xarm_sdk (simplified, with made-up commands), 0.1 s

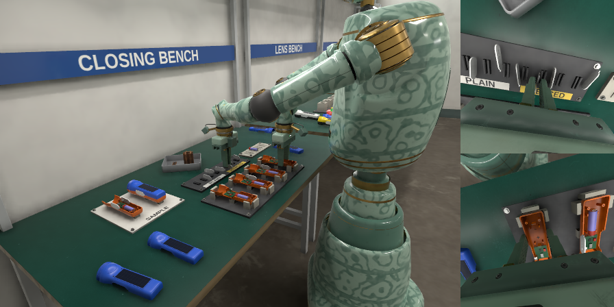R 316 -7 37, 1 0 -100, 36 93 0, 38. L 539 24 29, 0 0 -100, -39 -92 0, 10. Base. Camera 248 1013 452, 25 -90 -35, -97 -25 -5
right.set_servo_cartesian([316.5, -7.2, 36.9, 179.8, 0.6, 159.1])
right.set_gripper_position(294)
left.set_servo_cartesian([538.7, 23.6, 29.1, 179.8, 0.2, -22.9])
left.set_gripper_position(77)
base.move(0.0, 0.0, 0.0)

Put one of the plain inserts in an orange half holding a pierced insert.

right.set_servo_cartesian([316.9, -7.2, 32.5, 179.8, 0.6, 159.1])
right.set_gripper_position(394)
left.set_servo_cartesian([539.1, 23.6, 29.6, 179.8, 0.2, -22.9])
left.set_gripper_position(0)
base.move(0.1, 0.0, 0.0)
